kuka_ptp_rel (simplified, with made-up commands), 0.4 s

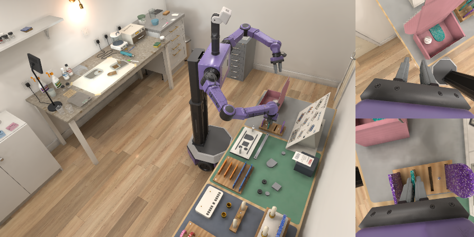R joints 63 49 101 91 62 79 -64, 539 -189 63, 6 31 -95, 98 -19 0, 10. L joints 115 74 60 111 86 67 -40, 518 275 219, 27 -37 -89, -80 -60 0, 30. Torso joints 799. Base. Camera 520 -1615 1461, -35 63 -70, 92 38 -11

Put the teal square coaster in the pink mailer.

R: PTP_REL {A1 5.21, A2 2.27, A3 1.61, A4 4.43, A5 0.40, A6 7.07, A7 0.07}
R: GRIP(0.0)
L: PTP_REL {A1 0.08, A2 0.08, A3 0.02, A4 0.07, A5 -0.03, A6 0.09, A7 -0.02}
